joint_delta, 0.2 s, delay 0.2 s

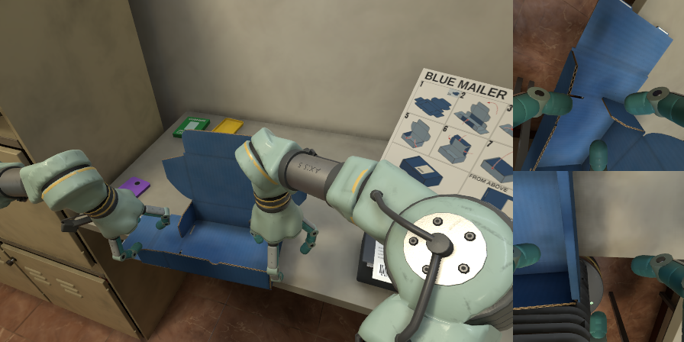R joints 129 20 -122 95 -86 94 -33, 492 -124 88, 2 -11 -99, -42 -90 10, 85, tips 0 -66 144, 37 21 145, -37 21 145. L joints 99 41 -71 126 -139 130 99, 454 168 96, 38 -2 -93, 43 89 15, 52, tips 0 34 136, 29 -17 136, -29 -17 136. Torso joints 132. Base. Camera 136 -226 615, 71 29 -64, 34 -94 -5

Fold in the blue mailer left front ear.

R440457577382562470486491t500520502i503501502m497501502 L491518528539496538695501t500500500i500500500m500500500 T501 B500500500
